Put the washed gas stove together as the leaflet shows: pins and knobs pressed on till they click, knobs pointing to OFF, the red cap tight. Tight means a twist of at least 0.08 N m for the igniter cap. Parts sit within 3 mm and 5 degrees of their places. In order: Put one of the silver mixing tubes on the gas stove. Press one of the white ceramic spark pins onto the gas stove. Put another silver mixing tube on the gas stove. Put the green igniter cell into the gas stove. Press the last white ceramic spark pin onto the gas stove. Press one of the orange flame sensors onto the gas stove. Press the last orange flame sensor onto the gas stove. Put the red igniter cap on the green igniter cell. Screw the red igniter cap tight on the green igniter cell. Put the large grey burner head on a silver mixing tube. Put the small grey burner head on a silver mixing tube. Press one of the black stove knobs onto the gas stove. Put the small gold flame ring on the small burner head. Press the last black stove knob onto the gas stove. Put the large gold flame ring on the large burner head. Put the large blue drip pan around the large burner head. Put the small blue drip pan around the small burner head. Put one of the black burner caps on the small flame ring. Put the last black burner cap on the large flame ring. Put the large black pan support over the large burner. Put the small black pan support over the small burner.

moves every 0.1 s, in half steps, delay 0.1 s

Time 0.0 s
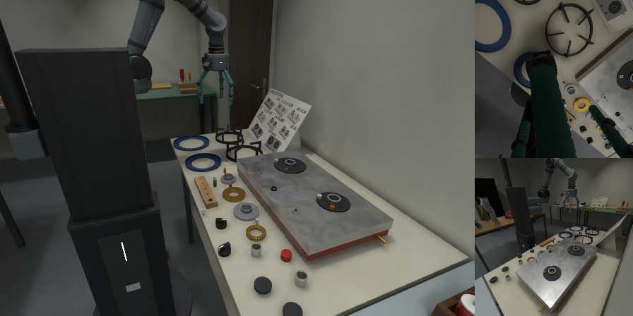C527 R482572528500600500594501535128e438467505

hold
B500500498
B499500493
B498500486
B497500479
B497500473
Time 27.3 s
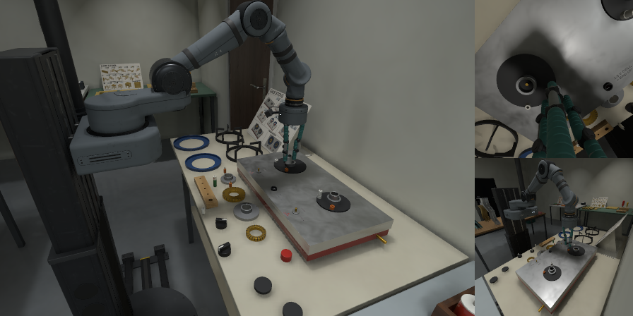C527 R553610475499600499535499406028e513494459

R523514556
R516518532
R507512513
R503504503
hold
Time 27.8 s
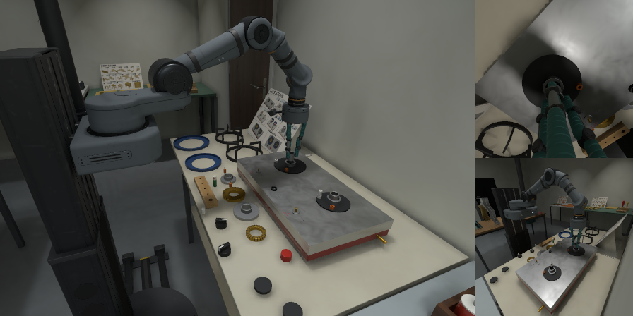C527 R557613486500600500535500406028e515503467

hold
hold
R501506499
R503512500
R503518500
R500520500
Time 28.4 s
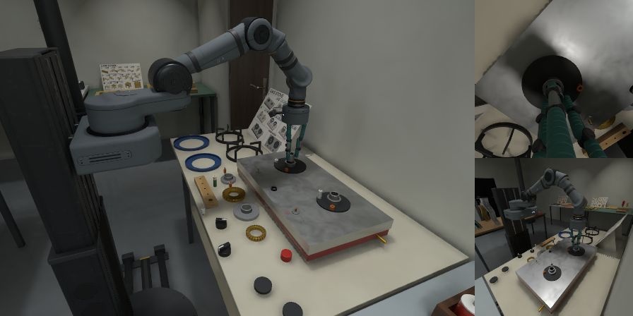C527 R558615486500600500535500406028e516505467

R500518500
R500516500
R500512500
R500508500
hold
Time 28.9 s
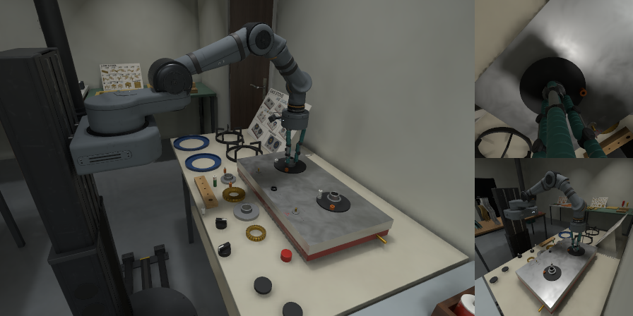C527 R558619486500600500535500406028e517507467

hold
R500502500499500501510
hold
hold
hold
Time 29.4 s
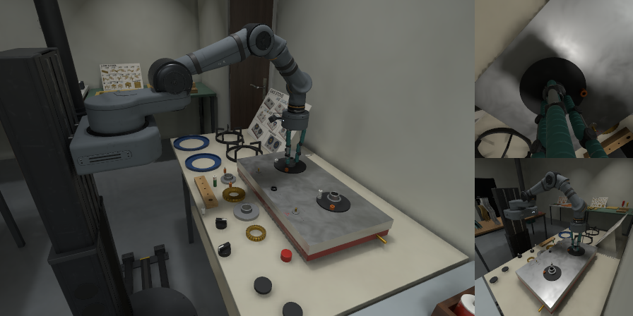C527 R558619486500600499535499406036e517508467

hold
hold
R500482500500500500489
R493464499
R469454495
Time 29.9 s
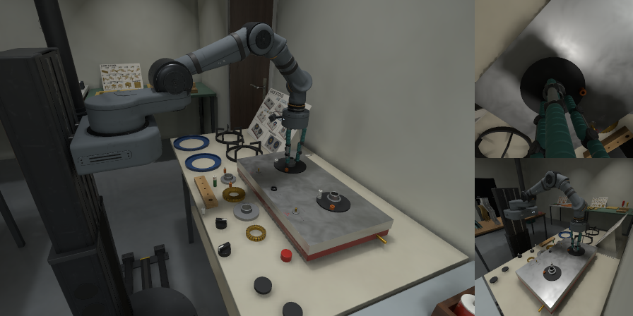C527 R557616486500600499535499406031e516505467

R441456492501500499500
R416474491
R399496488
R392512487
R390518484
